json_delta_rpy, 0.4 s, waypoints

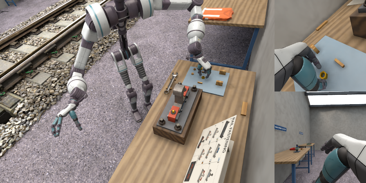R 613 -670 274, 77 -22 -60, 21 -79 57, 119, tips 21 -14 152, 30 130 154, 6 130 155. L 526 444 46, 0 0 -100, -95 -32 0, 21, tips 21 -29 153, 23 -88 154, 9 -54 93. Base. Camera 1362 -418 1112, -67 20 -71, 44 88 -17

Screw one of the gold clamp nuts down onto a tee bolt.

{"right": {"position": {"x": 0.0, "y": 0.0, "z": 0.1}, "thumb": {"thumb_x": -0.1, "thumb_y": 0.1, "thumb_z": 0.0}, "index": {"index_x": 0.0, "index_y": -0.1, "index_z": 0.0}, "middle": {"middle_x": -0.1, "middle_y": -0.1, "middle_z": 0.0}}, "left": {"position": {"x": -0.2, "y": -0.3, "z": -13.1}, "rotation": {"roll": 0.0, "pitch": -0.1, "yaw": 0.0}, "thumb": {"thumb_x": 0.1, "thumb_y": -0.1, "thumb_z": 0.7}, "index": {"index_x": -0.1, "index_y": -0.3, "index_z": 0.5}, "middle": {"middle_x": -0.1, "middle_y": -0.9, "middle_z": -0.4}}}
